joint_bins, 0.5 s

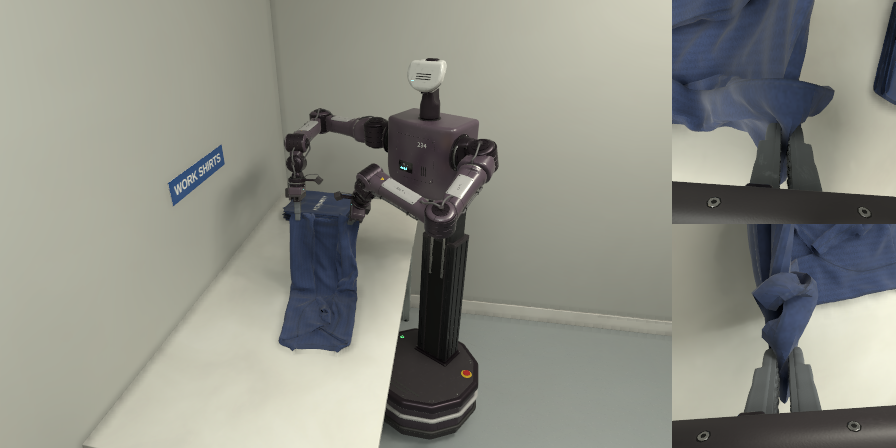R joints 85 90 -85 122 -73 1 -7, 407 -345 1089, 21 18 -96, 75 61 28, 7. L joints 69 11 -79 110 -70 -12 135, 295 -171 1088, -14 -53 -83, -68 -56 47, 5. Torso joints 867. Base. Camera 1424 930 1909, -61 -64 -47, -71 71 -4

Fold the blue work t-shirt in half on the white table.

118 170 122 135 145 142 94 11 112 113 117 127 146 111 132 5 129 128 128 128
